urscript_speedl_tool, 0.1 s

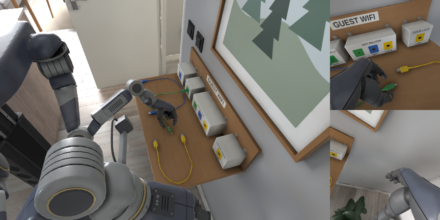R 11 419 86, 0 100 0, 100 0 -8, 96, tips 15 -12 123, 21 106 124, 4 106 125, -13 107 122, -28 104 102. L 18 723 515, 16 89 -44, -94 0 -34, 20, tips 15 -23 124, 15 -72 126, 6 -43 74, -10 -40 66, -21 -39 59. Base. Camera 766, 0 77 64, 100 0 0

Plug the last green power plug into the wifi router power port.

speedl(in_tool([0.000, 0.000, 0.000, 0.00, 0.00, 0.00]), a=5) # right
rq_move(0) # right
set_thumb([0.000, 0.000, 0.000]) # right
set_index([0.000, 0.000, 0.000]) # right
set_middle([0.000, 0.000, 0.000]) # right
set_ring([0.000, 0.000, 0.000]) # right
set_little([0.000, 0.000, 0.000]) # right
speedl(in_tool([-0.032, -0.006, 0.060, 0.00, 0.00, 0.00]), a=5) # left
rq_move(222) # left
set_thumb([0.000, 0.000, 0.000]) # left
set_index([0.000, 0.000, 0.000]) # left
set_middle([0.000, 0.000, 0.000]) # left
set_ring([0.000, 0.000, 0.000]) # left
set_little([0.000, 0.000, 0.000]) # left
set_base([0.000, 0.000, 0.00])
